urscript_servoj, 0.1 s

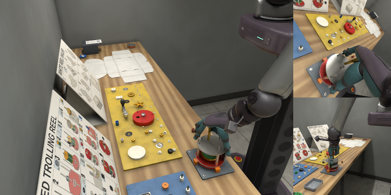R joints -78 75 -24 99 -14 30 135, 350 249 84, -1 -1 -100, 57 -82 0, 96, tips 15 -12 123, 24 105 125, 7 107 125, -10 40 65, -21 39 60. Torso joints 883. Base. Camera 629 773 614, -11 -84 -53, -99 15 -3
servoj([-1.3662, 1.3028, -0.4238, 1.7263, -0.2467, 0.5235, 2.3614])
rq_move(0)
set_thumb([0.015, -0.012, 0.123])
set_index([0.024, 0.105, 0.125])
set_middle([0.007, 0.107, 0.125])
set_ring([-0.010, 0.040, 0.065])
set_little([-0.021, 0.039, 0.060])
set_torso([0.883])
set_base([0.000, 0.000, 0.0000])

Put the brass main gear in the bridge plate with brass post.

servoj([-1.3706, 1.2604, -0.4311, 1.7541, -0.2499, 0.5349, 2.3484])
set_thumb([0.015, -0.013, 0.123])
set_index([0.024, 0.106, 0.124])
